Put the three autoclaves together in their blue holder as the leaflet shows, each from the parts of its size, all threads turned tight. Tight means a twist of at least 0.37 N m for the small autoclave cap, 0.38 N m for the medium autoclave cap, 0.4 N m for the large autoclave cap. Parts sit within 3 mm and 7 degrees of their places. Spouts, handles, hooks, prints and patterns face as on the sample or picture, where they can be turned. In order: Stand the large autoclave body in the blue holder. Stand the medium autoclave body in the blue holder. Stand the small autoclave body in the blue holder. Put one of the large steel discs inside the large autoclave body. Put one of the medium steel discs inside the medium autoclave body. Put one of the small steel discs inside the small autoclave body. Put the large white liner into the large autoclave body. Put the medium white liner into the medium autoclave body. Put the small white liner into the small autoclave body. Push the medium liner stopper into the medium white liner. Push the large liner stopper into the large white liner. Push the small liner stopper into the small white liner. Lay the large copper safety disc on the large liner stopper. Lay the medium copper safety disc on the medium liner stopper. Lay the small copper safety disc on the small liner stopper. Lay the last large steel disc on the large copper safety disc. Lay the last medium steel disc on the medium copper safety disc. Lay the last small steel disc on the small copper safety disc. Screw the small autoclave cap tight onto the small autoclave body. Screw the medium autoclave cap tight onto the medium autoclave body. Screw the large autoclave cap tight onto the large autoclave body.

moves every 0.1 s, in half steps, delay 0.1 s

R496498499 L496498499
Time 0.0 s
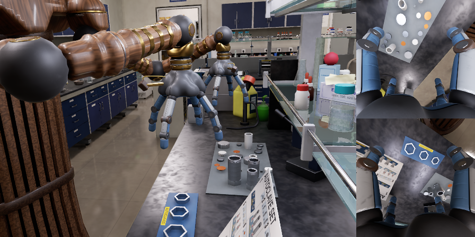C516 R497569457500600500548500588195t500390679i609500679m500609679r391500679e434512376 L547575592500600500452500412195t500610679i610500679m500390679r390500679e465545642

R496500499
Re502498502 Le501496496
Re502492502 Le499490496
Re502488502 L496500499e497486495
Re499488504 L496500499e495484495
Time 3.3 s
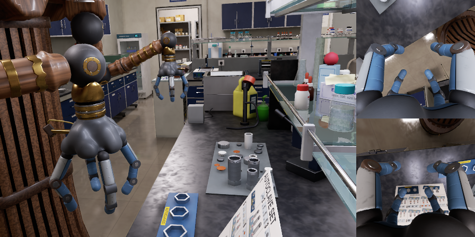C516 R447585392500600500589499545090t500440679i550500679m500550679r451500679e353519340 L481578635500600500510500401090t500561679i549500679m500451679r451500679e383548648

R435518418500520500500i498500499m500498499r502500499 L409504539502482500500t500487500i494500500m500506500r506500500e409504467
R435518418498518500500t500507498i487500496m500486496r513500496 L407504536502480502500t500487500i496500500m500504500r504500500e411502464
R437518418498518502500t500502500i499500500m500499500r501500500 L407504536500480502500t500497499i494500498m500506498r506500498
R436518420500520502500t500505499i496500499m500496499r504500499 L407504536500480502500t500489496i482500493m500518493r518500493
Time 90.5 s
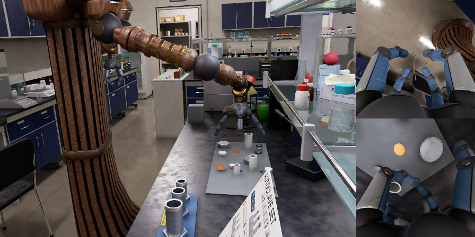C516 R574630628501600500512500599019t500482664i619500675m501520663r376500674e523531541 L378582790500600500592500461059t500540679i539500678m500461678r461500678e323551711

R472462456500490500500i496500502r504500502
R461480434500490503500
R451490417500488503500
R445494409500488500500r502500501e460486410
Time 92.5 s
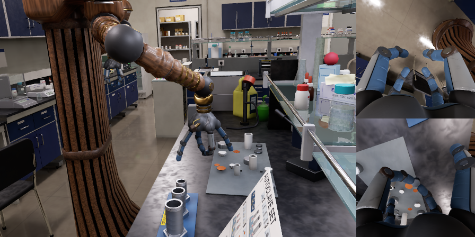C516 R515621530501600500465500594019t500482664i615500677m499520663r382500676e453503465 L378581789500600500592500461059t500540679i539500678m500461678r461500678e323551711

R445496409498488501500m498480486r502500500e418450477
R445496409500488503500e418450481
R445496409500490503500e423454487
R447498412498490501500m502479485r501500501e423456490
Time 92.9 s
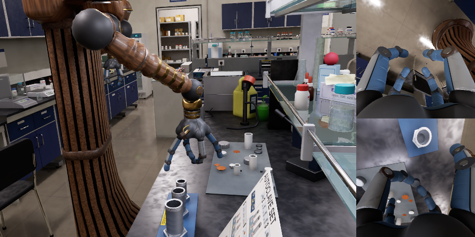C516 R504621512500600500458500591018t500482663i615500677m497521665r384500676e434493461 L378582789500600500592500461059t500540679i539500678m500461678r461500678e323551711

R451498417500488500500e429460495
R457504429500490500500e447472499
R468514447498492501500t500513490m503479484
R481520467
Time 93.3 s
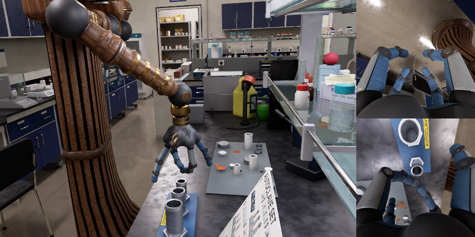C516 R494623495500600500450500587018t500482663i615500677m499521665r385500677e422487460 L377581789500600500592500461059t500540679i539500678m500461678r461500678e323551711

R492522486
R499514498
R501506502m498478483
R501500502499498498500
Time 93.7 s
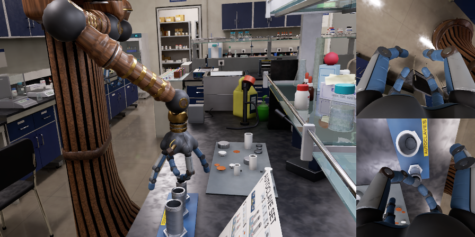C516 R493626493499600500450500587018t500483663i615500677m501521665r385500677e421489460 L378581789500600500592500461059t500540679i539500678m500461678r461500678e323551711

hold
R500498503500500500500
hold
hold
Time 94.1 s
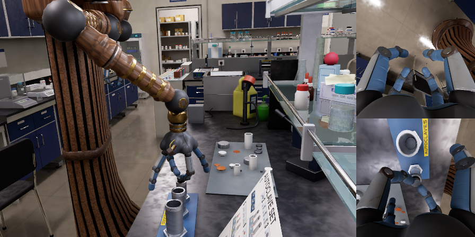C516 R493625493500600500450500586018t500482663i615500677m499521665r385500677e421489460 L377581789500600500592500461059t500540679i539500678m500461678r461500678e323551711

hold
hold
R504498505
Rt500512490m501478482
